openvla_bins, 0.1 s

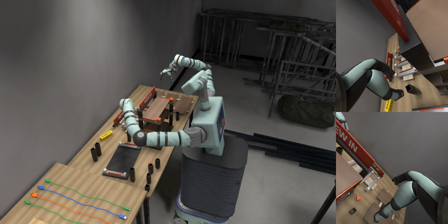R -15 -252 1963, -1 81 58, -95 -20 26, 81, tips 13 -10 103, 18 89 104, 3 90 105. L -274 39 1796, -1 81 58, 16 58 -80, 44, tips 12 -11 104, 18 -68 105, 4 -68 105. Base. Camera 1336, 1 -81 -59

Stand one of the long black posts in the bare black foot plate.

128 128 128 128 128 128 255 128 128 128 128 128 128 128 128 128 123 142 143 128 137 134 140 128 128 128 128 128 128 128 128 128 128 128 128
